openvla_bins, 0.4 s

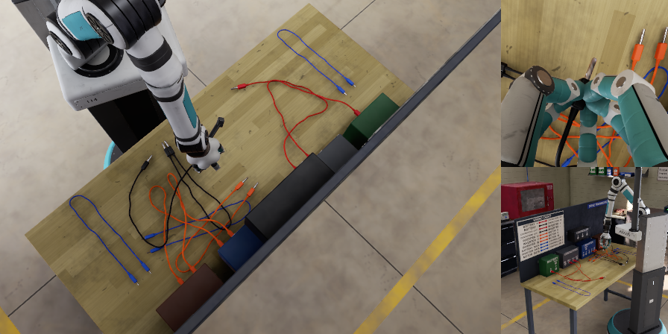R -131 -28 1250, 7 18 98, 6 98 -18, 6, tips 0 -10 141, 8 -3 140, 5 8 141, -4 14 143, -12 -10 143. Base. Camera 1351, 4 -31 -95

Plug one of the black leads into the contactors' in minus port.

192 96 139 96 145 152 0 128 128 128 128 128 128 128 128 128 128 128 128 128 128 128 128 128 128
